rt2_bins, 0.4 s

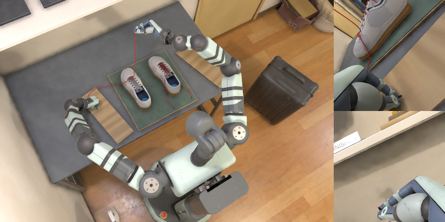R 634 -39 1245, 39 88 -26, 91 -41 0, 0, tips 10 35 106, 14 43 105, 5 37 57, -8 35 50. L 597 248 788, -1 -3 -100, -25 97 -2, 0, tips 12 -36 105, 14 -44 106, 6 -37 57, -8 -35 50. Base. Camera -30 280 2260, 27 -23 -94, -51 -86 6

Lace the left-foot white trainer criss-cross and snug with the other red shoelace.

0 128 128 128 128 128 128 255 128 128 128 128 128 128 128 128 128 128 128 128 124 128 124 134 127 120 255 128 128 128 128 128 128 128 128 128 128 128 128 128 128 128
